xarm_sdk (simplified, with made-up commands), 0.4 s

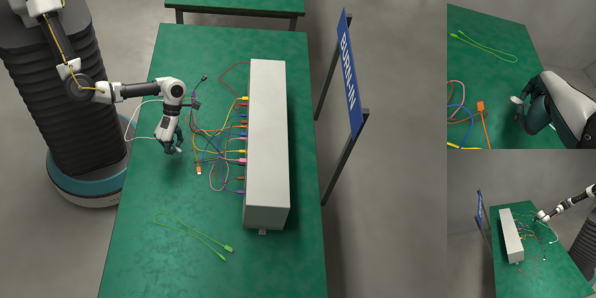R 273 -621 90, 15 -23 -96, -83 -56 0, 3, tips 18 33 107, 19 55 109, 6 45 62, -10 43 56, -22 42 51. Base. Camera 45 -1472 1344, 25 52 -82, 92 -40 3
arm.set_servo_cartesian([273.5, -620.8, 89.6, 179.8, -16.3, -56.0])
arm.set_gripper_position(24)
arm.move_thumb(17.8, 32.6, 107.3)
arm.move_index(18.6, 55.3, 109.2)
arm.move_middle(6.3, 45.4, 62.4)
arm.move_ring(-10.3, 42.8, 55.6)
arm.move_little(-22.0, 42.0, 51.0)
base.move(0.0, 0.0, 0.0)

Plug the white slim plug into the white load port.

arm.set_servo_cartesian([273.5, -621.0, 89.6, 179.8, -16.3, -56.0])
arm.set_gripper_position(0)
arm.move_thumb(17.9, 39.7, 102.3)
arm.move_index(21.1, 42.7, 101.1)
arm.move_middle(6.3, 44.9, 62.6)
arm.move_ring(-10.5, 42.6, 55.8)
arm.move_little(-21.5, 41.9, 51.2)
base.move(-24.1, -71.5, 3.8)
